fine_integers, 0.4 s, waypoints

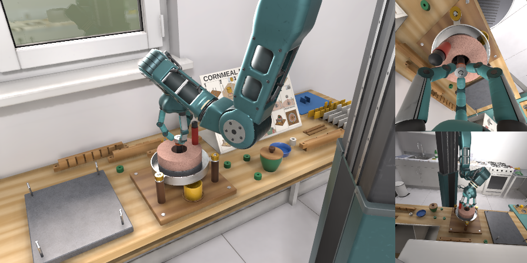R 342 -211 168, 0 0 -100, 44 90 0, 25, tips 0 -21 153, 18 10 153, -18 10 152. Base. Camera 140 552 633, 16 -85 -50, -98 -18 -2
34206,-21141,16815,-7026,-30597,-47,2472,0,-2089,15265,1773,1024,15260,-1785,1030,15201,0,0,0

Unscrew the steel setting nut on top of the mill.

34255,-21078,16745,1766,-31392,-46,728,0,-389,14465,-227,-176,14060,215,-70,14101,-3,1,0
